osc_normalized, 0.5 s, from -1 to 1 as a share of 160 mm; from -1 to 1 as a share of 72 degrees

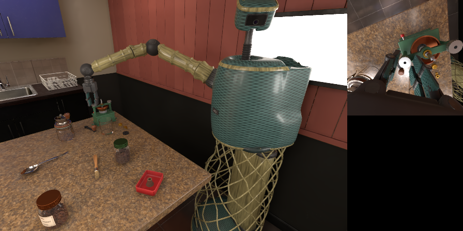R 880 -532 170, 1 0 -100, -98 22 0, 34. Base. Camera 730 838 637, -29 -86 -41, -95 32 0

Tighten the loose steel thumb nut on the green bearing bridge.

[-0.001, -0.002, 0.003, -0.005, 0.000, 0.782, 0.39, 0.000, 0.000, 0.000]
